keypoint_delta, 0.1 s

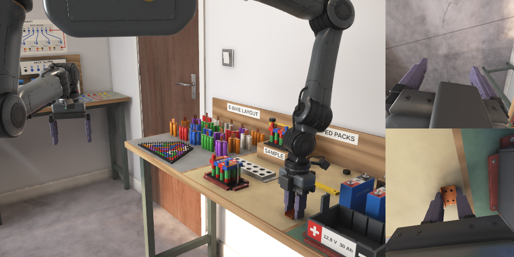R 280 508 926, 0 100 0, 48 0 -88, 29. L -394 339 1114, 0 100 0, 98 0 18, 94. Base. Camera 523, -1 27 96, 100 2 0

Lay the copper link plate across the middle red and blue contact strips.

R500495500504500492496500508 L500500500 B500500500
